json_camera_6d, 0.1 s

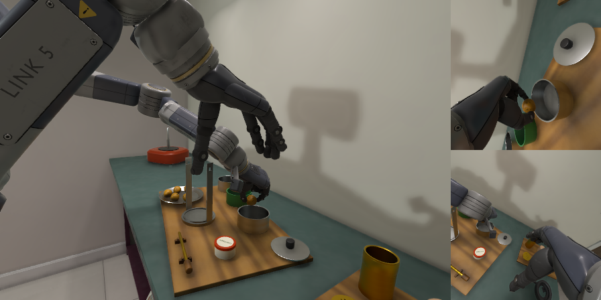R 12 10 329, 3 92 40, 86 -23 45, 96, tips 15 -12 123, 21 106 124, 4 106 125, -13 107 122, -28 104 102. L 82 151 667, -11 75 65, -99 0 -16, 15, tips 15 -26 124, 16 -68 125, 7 -45 63, -10 -42 56, -22 -42 51. Base. Camera 360, 2 -98 -18
{"right": {"position": [0.012, 0.010, 0.329], "rotation": [-0.502, -0.333, 0.798, 0.865, -0.227, 0.449], "gripper": 0.096, "thumb": [0.015, -0.012, 0.123], "index": [0.021, 0.106, 0.124], "middle": [0.004, 0.106, 0.125], "ring": [-0.013, 0.107, 0.122], "little": [-0.028, 0.104, 0.102]}, "left": {"position": [0.082, 0.151, 0.667], "rotation": [0.119, 0.658, -0.744, -0.987, -0.001, -0.159], "gripper": 0.015, "thumb": [0.015, -0.026, 0.124], "index": [0.016, -0.068, 0.125], "middle": [0.007, -0.045, 0.063], "ring": [-0.010, -0.042, 0.056], "little": [-0.022, -0.042, 0.051]}, "base": [0.000, 0.000, 0.000]}

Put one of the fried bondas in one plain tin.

{"right": {"position": [0.011, 0.010, 0.330], "rotation": [-0.502, -0.332, 0.799, 0.864, -0.227, 0.449], "gripper": 0.096, "thumb": [0.015, -0.012, 0.123], "index": [0.021, 0.106, 0.124], "middle": [0.004, 0.106, 0.125], "ring": [-0.013, 0.107, 0.122], "little": [-0.028, 0.104, 0.102]}, "left": {"position": [0.083, 0.153, 0.665], "rotation": [0.119, 0.653, -0.748, -0.988, 0.003, -0.154], "gripper": 0.000, "thumb": [0.016, -0.034, 0.122], "index": [0.016, -0.060, 0.123], "middle": [0.007, -0.045, 0.062], "ring": [-0.011, -0.043, 0.056], "little": [-0.021, -0.041, 0.051]}, "base": [0.000, 0.000, 0.000]}
